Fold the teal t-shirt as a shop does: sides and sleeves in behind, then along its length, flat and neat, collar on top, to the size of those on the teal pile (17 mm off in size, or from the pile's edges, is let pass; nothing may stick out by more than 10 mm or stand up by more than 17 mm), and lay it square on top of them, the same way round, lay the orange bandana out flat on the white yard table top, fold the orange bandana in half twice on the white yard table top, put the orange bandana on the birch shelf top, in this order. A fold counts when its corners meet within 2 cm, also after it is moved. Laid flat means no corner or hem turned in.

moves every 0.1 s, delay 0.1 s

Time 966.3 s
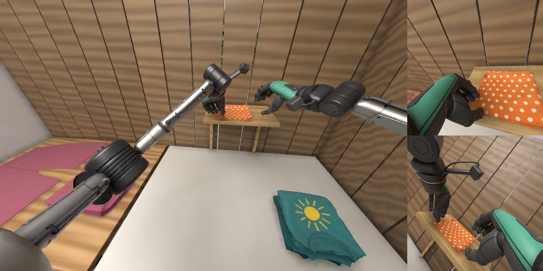C531 R552535370475574562472433569041t515519625i521575625m504575625r488574621l472577609e617535255 L516548389533590529542514410022t515471624i521435625m504435625r488434622l472432609e451548305

L500502499500499500500
hold
hold
L500499500
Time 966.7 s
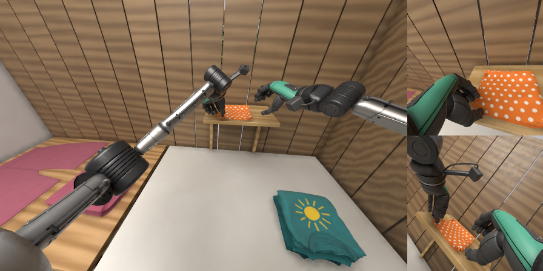C531 R552535370475574562472433569041t515519625i521575625m504575625r488574621l472577609e617535255 L516548389532590529543514411022t515471624i521435625m504435625r488434622l472432609e451548305

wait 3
Lt500497500i500493500m500498500r500492500l500492500
Li500487501r501487501l503492500
Li499484502r501484502l502485499
Li500484501r500484501l501485498
